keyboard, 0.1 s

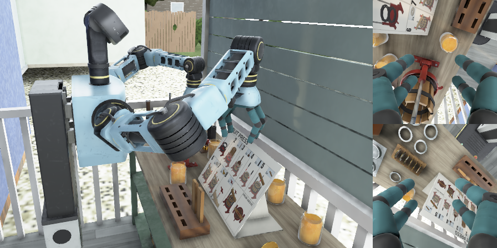R 152 308 788, 0 100 0, -84 0 54, 57, tips 19 -37 131, 19 37 132, -19 36 131, -19 -36 131. L 37 425 1271, 0 100 1, -83 1 -56, 57, tips 19 36 131, 19 -37 131, -19 -36 131, -19 36 131. Base. Camera 742, 1 34 94, 100 -2 0

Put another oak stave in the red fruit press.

R> x1 L> d2 f7 s28 e2
